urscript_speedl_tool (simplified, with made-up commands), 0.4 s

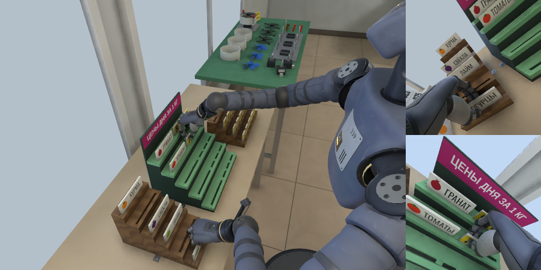R -91 735 863, -7 100 3, -92 -8 39, 1, tips 15 38 124, 24 53 125, 6 54 125, -11 42 56, -22 41 51. L -42 867 489, -22 97 9, 91 24 -35, 19, tips 15 -29 124, 24 -63 125, 6 -63 126, -10 -41 66, -22 -39 59. Base. Camera 1729, -3 64 76, 100 4 0

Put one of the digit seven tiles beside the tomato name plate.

right: speedl(in_tool([-0.001, -0.001, -0.006, -0.30, 0.01, -0.07]), a=5)
right: rq_move(243)
right: set_thumb([-0.005, -0.053, 0.020])
right: set_index([0.005, 0.027, 0.008])
right: set_middle([0.002, 0.026, 0.011])
right: set_ring([0.000, 0.000, 0.000])
right: set_little([0.000, 0.000, 0.000])
left: speedl(in_tool([0.000, 0.000, 0.000, 0.00, 0.00, 0.00]), a=5)
left: rq_move(204)
left: set_thumb([0.000, 0.000, 0.000])
left: set_index([0.000, 0.000, 0.000])
left: set_middle([0.000, 0.000, 0.000])
left: set_ring([0.000, 0.000, 0.000])
left: set_little([0.000, 0.000, 0.000])
set_base([0.000, 0.000, 0.000])
